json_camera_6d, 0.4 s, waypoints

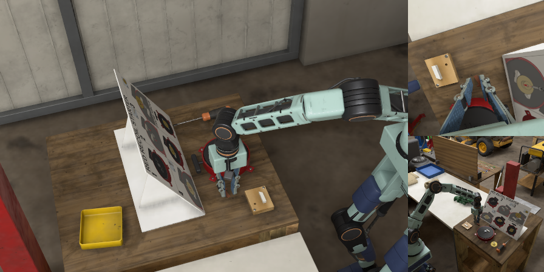R 72 156 1732, 4 67 74, -96 23 -15, 22. Base. Camera 1434, -4 -67 -75
{"arm": {"position": [0.072, 0.156, 1.732], "rotation": [0.272, 0.708, -0.652, -0.962, 0.229, -0.152], "gripper": 0.022}, "base": [0.000, 0.000, 0.000]}

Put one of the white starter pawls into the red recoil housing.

{"arm": {"position": [0.081, 0.135, 1.705], "rotation": [0.277, 0.708, -0.650, -0.960, 0.231, -0.158], "gripper": 0.022}, "base": [0.000, 0.000, 0.000]}
